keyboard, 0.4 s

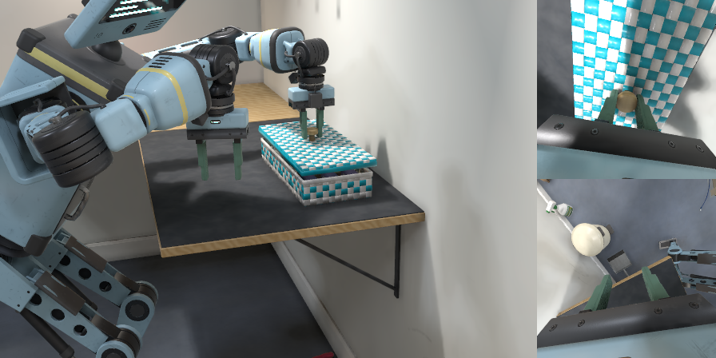R -107 407 1197, 1 100 0, -100 1 8, 53. L 94 470 1676, 0 100 0, 97 0 24, 30. Base. Camera 590, -1 33 94, 100 4 0

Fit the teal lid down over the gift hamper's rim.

L> a2 f22 s1 x9
